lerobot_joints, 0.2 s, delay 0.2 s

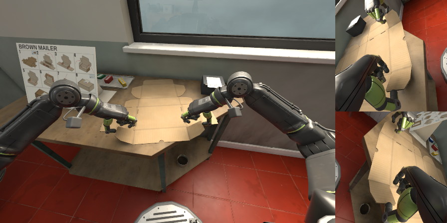R joints 60 52 -47 116 90 -80 -15, 416 -156 34, 0 -4 -100, 32 95 -4, 30, tips 14 16 107, 16 77 107, 7 44 74, -10 40 65, -22 39 59. L joints 59 50 -46 115 90 -81 -16, 414 147 34, -2 2 -100, -30 95 2, 28, tips 16 -17 106, 16 -77 107, 6 -43 74, -10 -40 66, -22 -40 60. Torso joints 229. Base. Head -5 44. Camera 102 -8 423, 72 -7 -69, -9 -100 0
{"right_j1.pos": 60.3, "right_j2.pos": 52.1, "right_j3.pos": -47.1, "right_j4.pos": 115.6, "right_j5.pos": 90.1, "right_j6.pos": -80.3, "right_j7.pos": -15.4, "right_grip.pos": 31, "right_thumb_x.pos": 14.5, "right_thumb_y.pos": 15.8, "right_thumb_z.pos": 106.8, "right_index_x.pos": 16.1, "right_index_y.pos": 77.2, "right_index_z.pos": 107.3, "right_middle_x.pos": 6.5, "right_middle_y.pos": 43.8, "right_middle_z.pos": 73.8, "right_ring_x.pos": -9.6, "right_ring_y.pos": 39.8, "right_ring_z.pos": 65.3, "right_little_x.pos": -21.5, "right_little_y.pos": 38.8, "right_little_z.pos": 59.0, "left_j1.pos": 59.0, "left_j2.pos": 50.3, "left_j3.pos": -45.6, "left_j4.pos": 115.1, "left_j5.pos": 90.4, "left_j6.pos": -81.2, "left_j7.pos": -15.9, "left_grip.pos": 29, "left_thumb_x.pos": 16.2, "left_thumb_y.pos": -17.5, "left_thumb_z.pos": 106.3, "left_index_x.pos": 16.2, "left_index_y.pos": -77.3, "left_index_z.pos": 107.4, "left_middle_x.pos": 6.3, "left_middle_y.pos": -43.5, "left_middle_z.pos": 74.4, "left_ring_x.pos": -9.7, "left_ring_y.pos": -40.2, "left_ring_z.pos": 65.9, "left_little_x.pos": -21.6, "left_little_y.pos": -39.5, "left_little_z.pos": 59.6, "t1.pos": 229.4, "forward.pos": 0.0, "left.pos": 0.0, "turn_left.pos": 0.0, "pan.pos": -5.2, "tilt.pos": 43.8}

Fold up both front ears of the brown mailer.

{"right_j1.pos": 60.3, "right_j2.pos": 51.6, "right_j3.pos": -47.4, "right_j4.pos": 115.7, "right_j5.pos": 89.9, "right_j6.pos": -80.0, "right_j7.pos": -14.8, "right_grip.pos": 26, "right_thumb_x.pos": 17.5, "right_thumb_y.pos": 19.8, "right_thumb_z.pos": 104.8, "right_index_x.pos": 16.1, "right_index_y.pos": 77.3, "right_index_z.pos": 107.2, "right_middle_x.pos": 6.5, "right_middle_y.pos": 43.8, "right_middle_z.pos": 74.0, "right_ring_x.pos": -9.6, "right_ring_y.pos": 40.0, "right_ring_z.pos": 66.4, "right_little_x.pos": -21.1, "right_little_y.pos": 38.7, "right_little_z.pos": 59.4, "left_j1.pos": 59.0, "left_j2.pos": 49.9, "left_j3.pos": -45.8, "left_j4.pos": 115.2, "left_j5.pos": 90.2, "left_j6.pos": -81.0, "left_j7.pos": -15.3, "left_grip.pos": 28, "left_thumb_x.pos": 16.6, "left_thumb_y.pos": -17.9, "left_thumb_z.pos": 104.5, "left_index_x.pos": 16.0, "left_index_y.pos": -77.6, "left_index_z.pos": 106.7, "left_middle_x.pos": 6.3, "left_middle_y.pos": -43.5, "left_middle_z.pos": 74.7, "left_ring_x.pos": -10.5, "left_ring_y.pos": -40.2, "left_ring_z.pos": 66.4, "left_little_x.pos": -21.5, "left_little_y.pos": -39.5, "left_little_z.pos": 59.7, "t1.pos": 229.1, "forward.pos": 0.0, "left.pos": 0.0, "turn_left.pos": 0.0, "pan.pos": -5.2, "tilt.pos": 43.8}
